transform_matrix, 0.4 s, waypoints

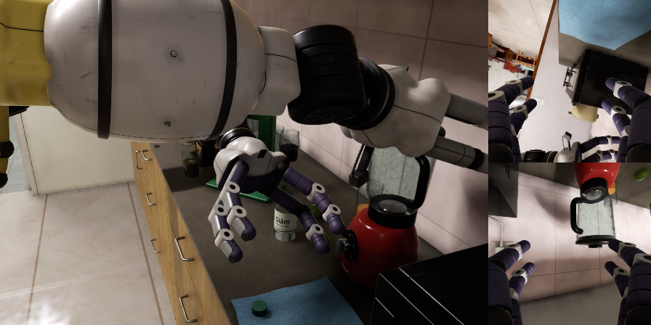R 1092 35 406, 57 72 -39, -78 62 0, 180, tips 30 -103 234, 29 102 235, -29 102 235, -29 -102 235. L 864 -49 223, 49 -79 -36, 77 59 -23, 165, tips 30 95 234, 29 -95 234, -29 -95 235, -29 95 235. Camera 890 -661 627, -15 91 -40, 99 17 1
right matrix: -0.240 -0.785 0.572 1.092 -0.307 0.620 0.722 0.035 -0.921 -0.002 -0.390 0.406; gripper: 0.180; thumb: 0.030 -0.103 0.234; index: 0.029 0.102 0.235; middle: -0.029 0.102 0.235; ring: -0.029 -0.102 0.235
left matrix: -0.397 0.774 0.492 0.864 0.167 0.589 -0.791 -0.049 -0.902 -0.232 -0.363 0.223; gripper: 0.165; thumb: 0.030 0.095 0.234; index: 0.029 -0.095 0.234; middle: -0.029 -0.095 0.235; ring: -0.029 0.095 0.235

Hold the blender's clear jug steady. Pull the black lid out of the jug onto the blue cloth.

right matrix: -0.241 -0.786 0.570 1.055 -0.308 0.619 0.723 0.065 -0.920 -0.002 -0.391 0.406; gripper: 0.179; thumb: 0.030 -0.102 0.235; index: 0.029 0.103 0.235; ring: -0.029 -0.103 0.235
left matrix: -0.247 0.625 0.740 0.892 0.016 0.766 -0.642 0.080 -0.969 -0.147 -0.200 0.273; index: 0.029 -0.095 0.235; middle: -0.029 -0.096 0.235
